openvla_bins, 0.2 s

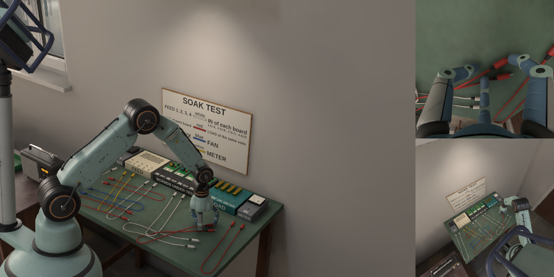R -23 349 1783, 0 89 46, 78 29 -56, 47, tips 0 -21 147, 47 27 147, -16 9 147. Base. Camera 1131, 3 -89 -45

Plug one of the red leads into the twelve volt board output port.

129 127 128 125 125 134 83 128 128 128 127 128 128 128 128 128 128 128 128
